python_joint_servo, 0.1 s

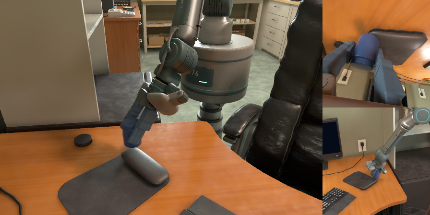R joints -19 54 91 -67 24 103, 721 128 71, 49 -23 -84, 41 91 0, 52. Torso joints 177. Camera 1096 528 468, -68 -55 -48, -63 78 -1
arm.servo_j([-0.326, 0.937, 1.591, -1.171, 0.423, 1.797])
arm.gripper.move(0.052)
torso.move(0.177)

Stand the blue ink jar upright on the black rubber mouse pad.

arm.servo_j([-0.284, 1.031, 1.396, -0.994, 0.380, 1.465])
arm.gripper.move(0.043)
